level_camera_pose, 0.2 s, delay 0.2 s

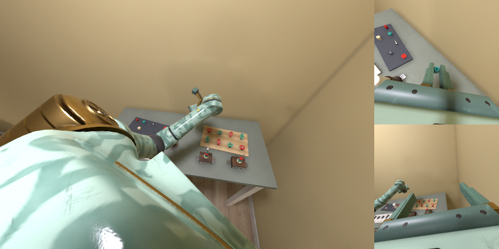R 435 241 -40, 7 7 99, 100 -1 -7, 110. L 36 484 522, -32 69 64, 90 1 44, 14. Base. Head 45 50. Camera 685, 0 77 64, 100 0 0
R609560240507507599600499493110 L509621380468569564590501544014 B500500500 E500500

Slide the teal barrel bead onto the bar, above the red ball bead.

L526621373490570571599500514000 E499500
